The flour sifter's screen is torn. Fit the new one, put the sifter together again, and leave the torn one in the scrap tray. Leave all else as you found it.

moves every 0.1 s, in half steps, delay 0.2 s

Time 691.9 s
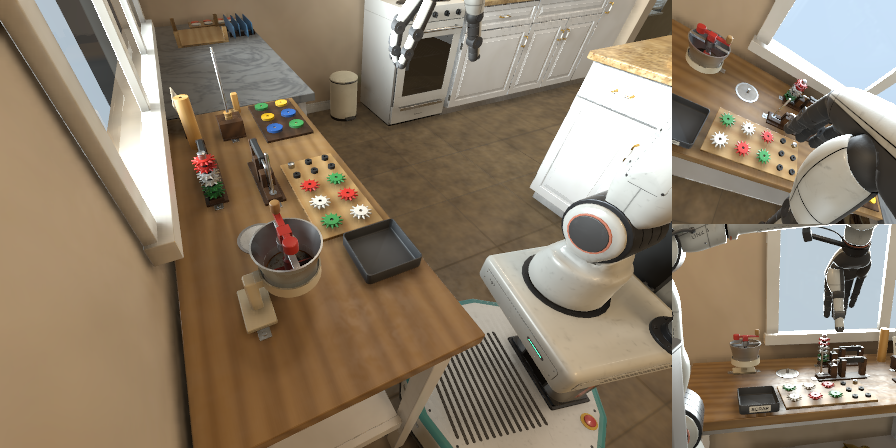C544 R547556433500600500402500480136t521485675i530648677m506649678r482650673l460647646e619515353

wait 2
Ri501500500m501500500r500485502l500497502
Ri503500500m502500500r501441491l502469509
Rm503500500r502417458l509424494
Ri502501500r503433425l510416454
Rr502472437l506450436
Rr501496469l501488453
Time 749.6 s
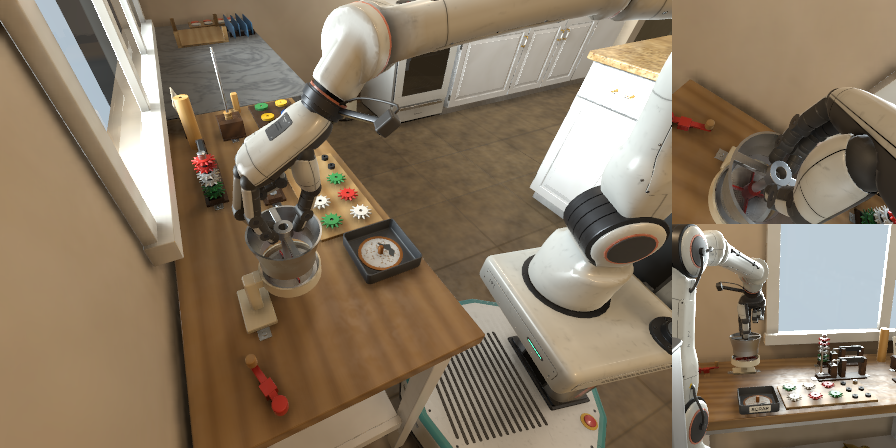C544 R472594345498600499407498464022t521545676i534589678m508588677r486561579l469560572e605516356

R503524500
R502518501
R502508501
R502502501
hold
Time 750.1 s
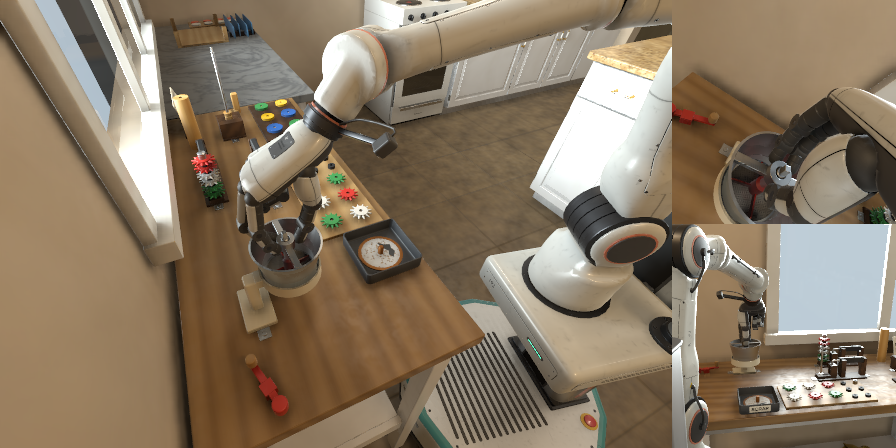C544 R472602345498600498407498465022t522545676i534589678m508588677r486561579l469560572e603516356

hold
Rt501509498i499494498m500497499
R503498500t501500500i500499500m500499500
Rt500499500i500501500m500501500
Rt500499500i500502500m500502500
Rt500499500i500502500m500502500
R500496500t500498500i500503500m500503500
R500486500t500493500i500506500m500507500r500498505l501497503
R501474498l500498504
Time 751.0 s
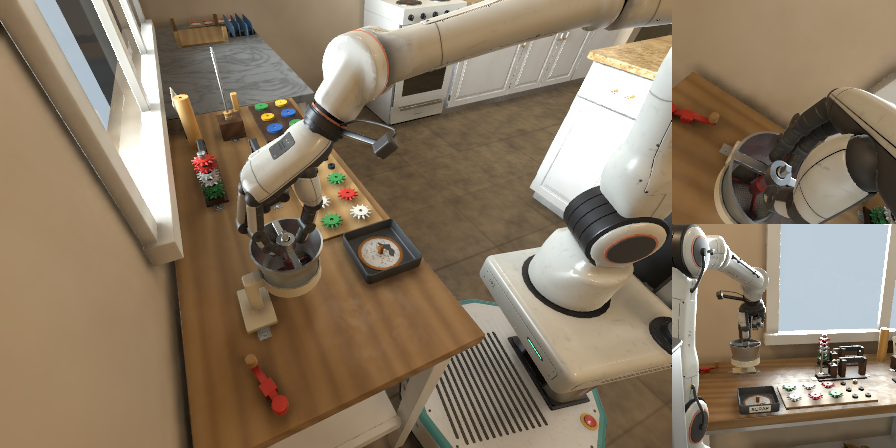C544 R473602345498600499407498465027t521542677i534592678m508590677r486561579l469560572e603516356

R499458482500492500500i499503500m500504501r500498510l501498508
R496454459500482500500l501499505
R492482431501480498500r500500505
R489518412501482498500r500500503l500500502
R488540403501484498500m500501500r500500503l500500502
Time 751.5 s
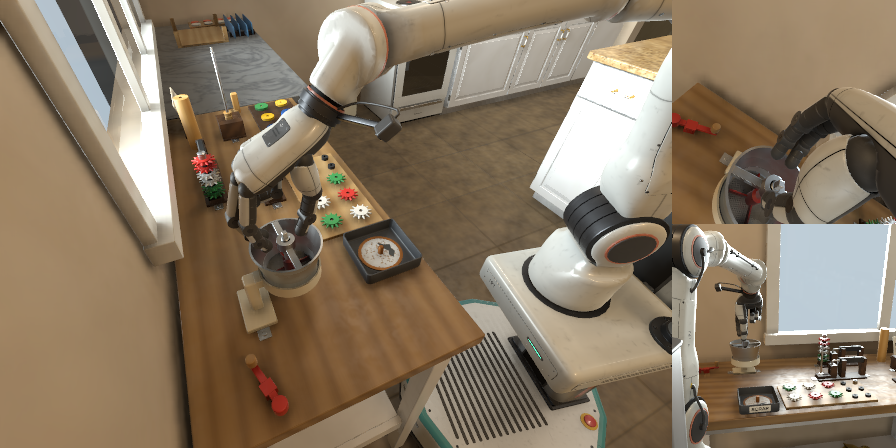C544 R472594341498600499409498459040t521536677i533597678m509597678r486558589l469556580e603516356

R489544406500486500500l500500502
R489546409499486502500r500499502l501500502
R489550412499484502500
R491560416500484500500l501499502
R493570427497486500500
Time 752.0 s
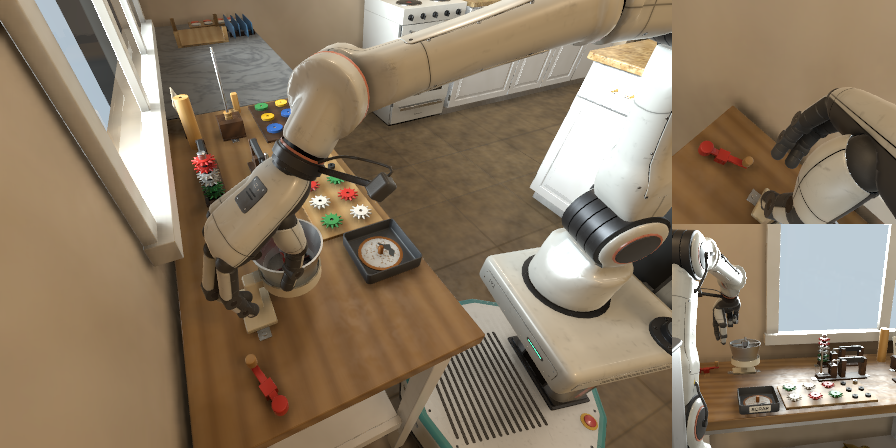C544 R468603316500600500416500445041t521535677i533597678m509598678r486558593l469556583e594518352

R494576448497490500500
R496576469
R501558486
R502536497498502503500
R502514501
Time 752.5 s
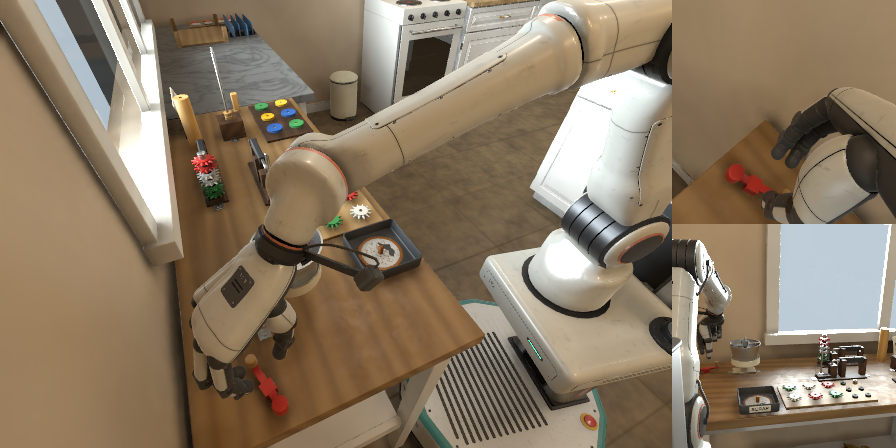C544 R466622298501600501423502436041t521535677i533597678m509598678r486557594l470555585e582523346

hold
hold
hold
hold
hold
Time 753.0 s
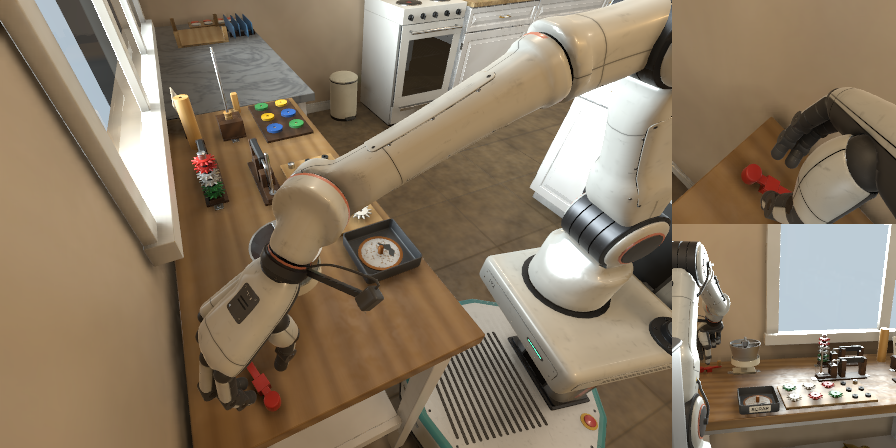C544 R466627298500600500423500437041t521535677i533597678m509598678r486557594l470555585e581523346

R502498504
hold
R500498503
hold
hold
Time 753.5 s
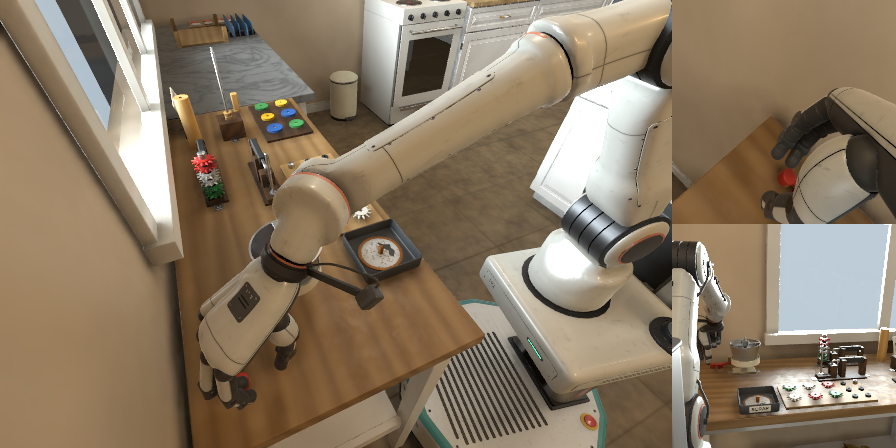C544 R466627298500600500423500437041t521535677i533597678m509598678r486557594l470555585e581523346

R495494506t500503500i500497500m500497500
R484490511i500498500m500498500
R464488521500502500500t501509498i500495499m500496498r500501497l500501498
R448490528t500501500i500498500m500499500r500500499l500501500
R442494534498502499500t500507499i500496499m500496499r500500498l500500498
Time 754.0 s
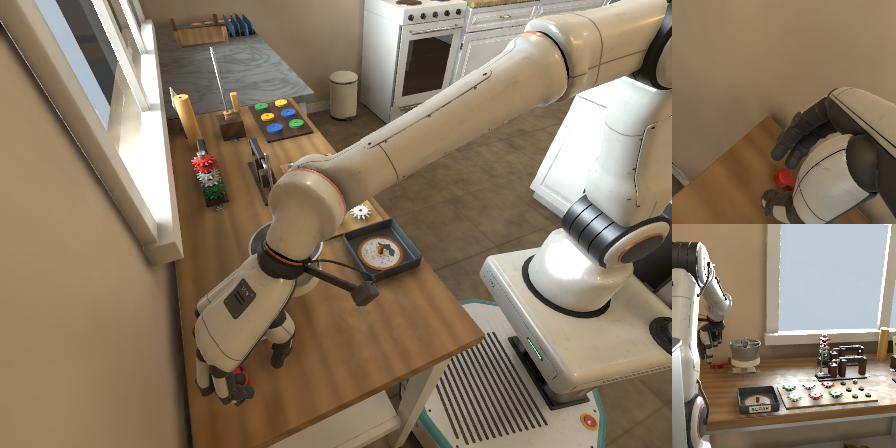C544 R464626299500600500422500437036t521538677i533595678m509596678r486557594l470555585e580524346

R446500532t499497501i500501500m500500501r500500502l500499501
R462506524499502502500
R483510512
R495506504
hold
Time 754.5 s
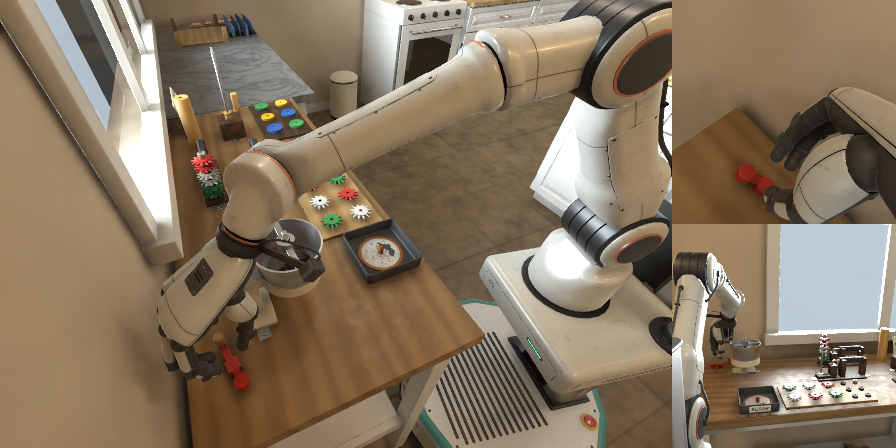C544 R450626306501600500421501438031t521540676i533593678m509594678r486557594l469555584e569530347

hold
hold
R503508500
R503520500
R503538500502500501500
R503546500
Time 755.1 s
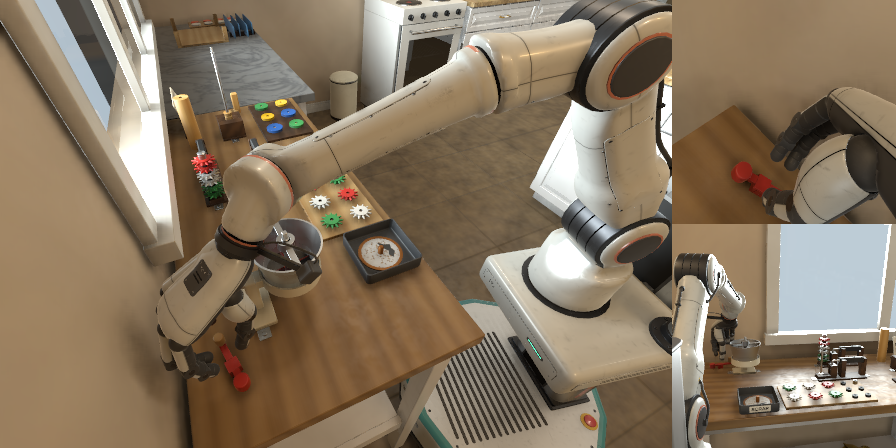C544 R449628307500600500421500438033t521539677i533594678m509594678r486557594l469555585e569530347

R503538500
R502524501
R502510501
hold
hold
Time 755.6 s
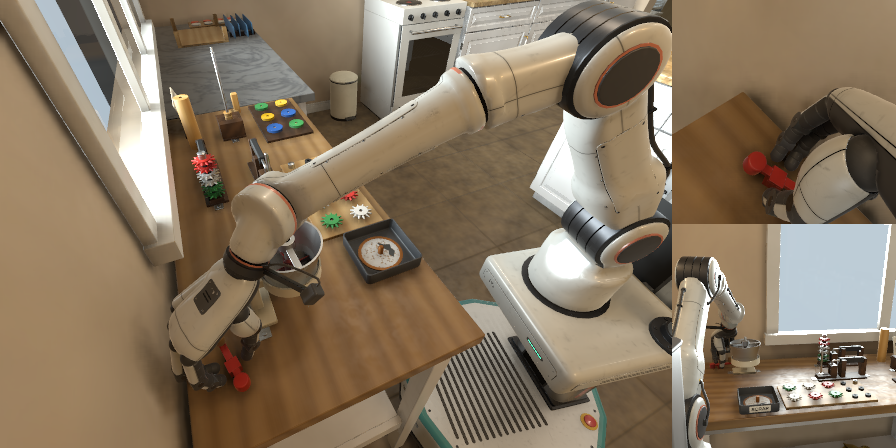C544 R449638307500600500421500438033t521539677i533594678m509594678r486557594l469555585e566532347

hold
R502498501500502500500t500505500i500496500m500495500
Ri500491500
R502498501t500505500i500496500m500495500
Rt500504500i500496500m500495500
Rt500504500i500497500m500495500
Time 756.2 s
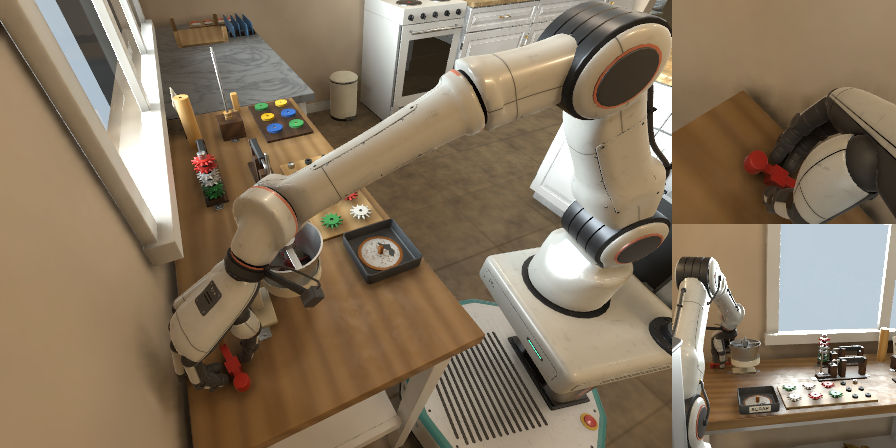C544 R449638307500600500421500439028t521542677i533591678m509592678r486557594l469555585e566532346

Rt500501500i500499500m500499500
Rt501506498i500498499m500498498r500500497l501501498
Rt501511497i499497499m500496498r500500496l501501496
Rt501511497i499495499m500495498r500500496
Rt501511497i499494498m500494498r500500496l501501496
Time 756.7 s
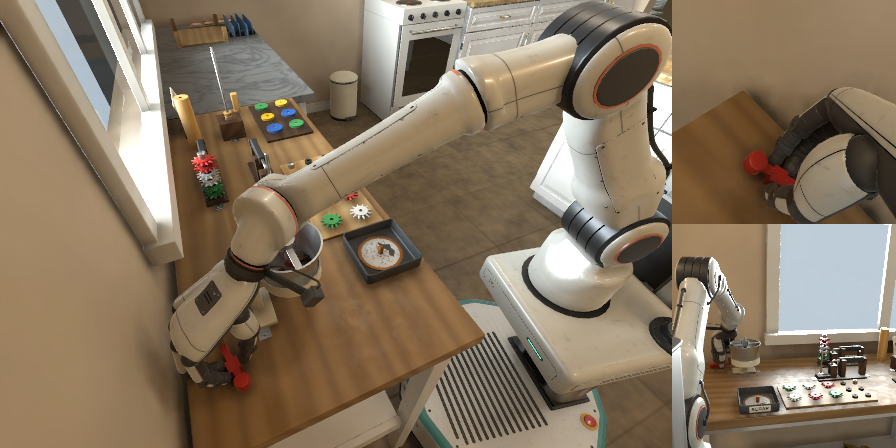C544 R449638307500600500421500439020t521545677i534586678m509587678r486557594l469555584e566532347

R502496501r500500496l501501496
R502494501r500500496
R502484501r500501496l500501497
R502472501
R502448501r499501496l500501497
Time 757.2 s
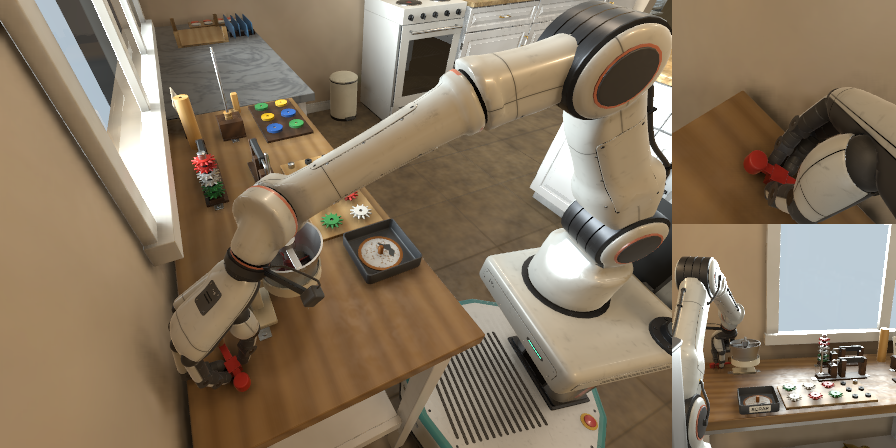C544 R449638307500600500421500439017t522547676i533586677m509586678r486557587l470557578e566532347

R502426504498502499500
R504408508498504499500r500501497l500501497
R507404513500504500500
R516404525r500502498l500501499
R524408538501502498500
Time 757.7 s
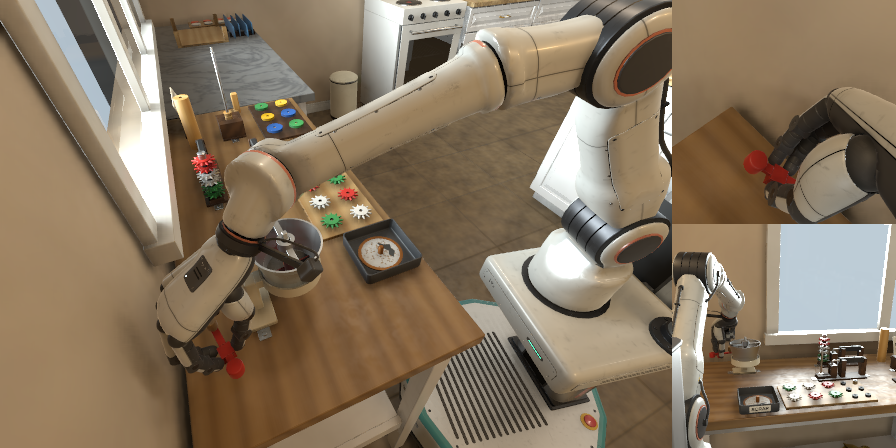C544 R450625307500600500420500440017t522547676i533586677m509586678r486558582l469558574e571529348

R532422554501504498500
R539432565500504500500
R544440571
R544444574500502497500
R545446577500504497500
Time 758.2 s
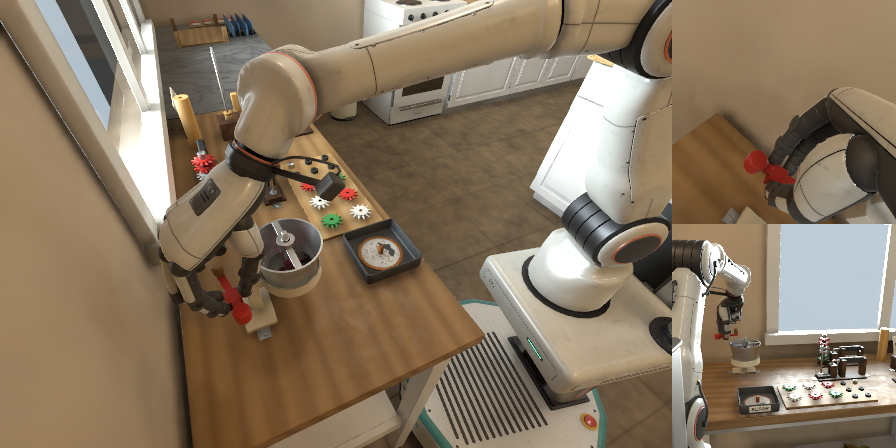C544 R457600319499600500418499443017t522547676i533586677m509586678r486560580l469560572e584522352

R546450575
R544456571502502497500
R538466562502502497500
R528482546
R515498527501502498500
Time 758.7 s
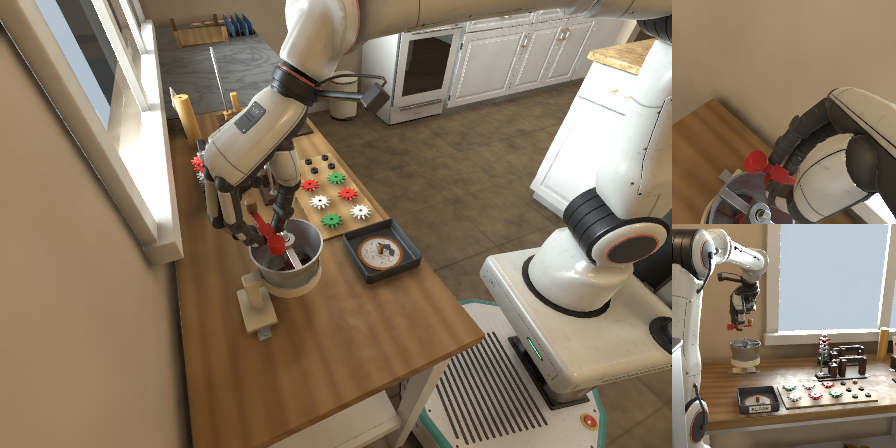C544 R468586338499600499416499445017t522547676i533586677m509586678r486560580l469560572e597518356

R509504512
hold
hold
hold
R497508500501498496500
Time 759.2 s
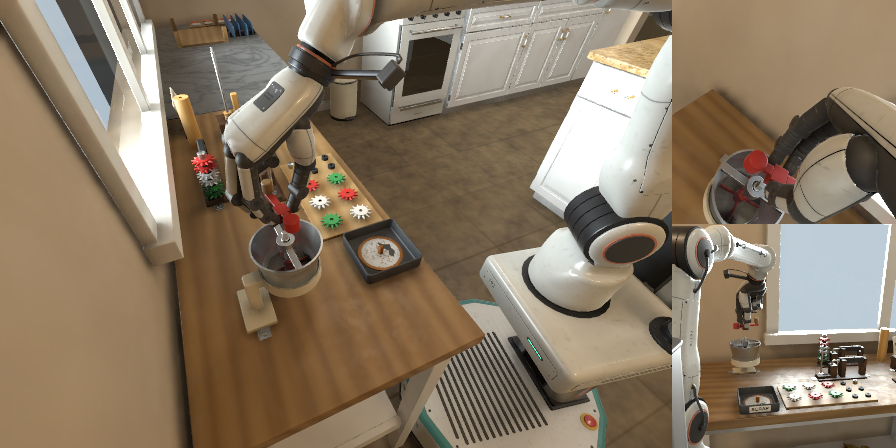C544 R472584345500600499416499446017t522547676i533586677m509586678r486560580l469560572e600517357

R496516499499498494500
R497528500
R502532501
R503528500
R503518500
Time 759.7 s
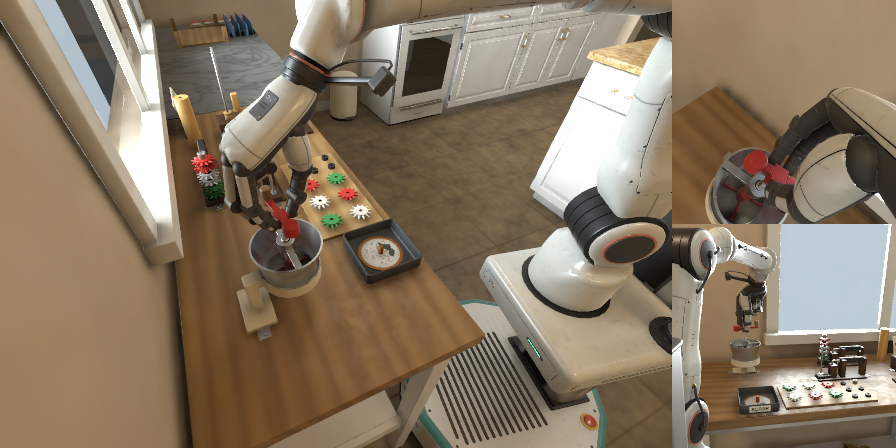C544 R472588345503600499416502445017t522547676i533586677m509586678r486560580l469560572e598517357

R502512501
R502510501
R502506501
hold
hold
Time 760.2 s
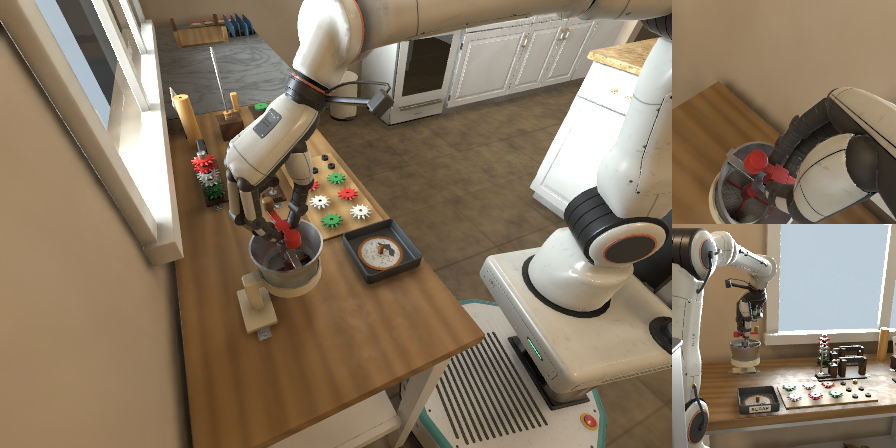C544 R472593345502600499416502446017t522547676i533586677m509586678r486560580l469560572e597518357

R502504501t500515495i499493498m500493497
R502506501t502527491i498487496m499487495r499500501l501499501
Rt503536485i497482494m499482492
Rr500501500
R503510500t504536485
